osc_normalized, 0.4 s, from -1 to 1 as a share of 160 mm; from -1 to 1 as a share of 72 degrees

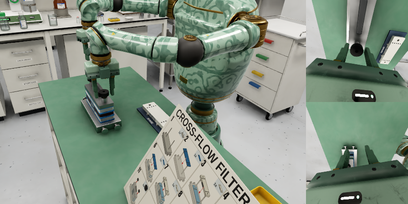R 522 -181 189, 0 1 -100, -97 -24 0, 47. L 571 81 145, 0 1 -100, -99 10 0, 47. Base. Camera 818 851 591, -44 -74 -52, -87 49 3

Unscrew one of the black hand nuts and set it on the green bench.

[0.000, 0.000, 0.000, 0.000, 0.000, 0.000, 0.15, 0.003, -0.003, 0.004, -0.001, 0.004, -0.712, 0.14, 0.000, 0.000, 0.000]
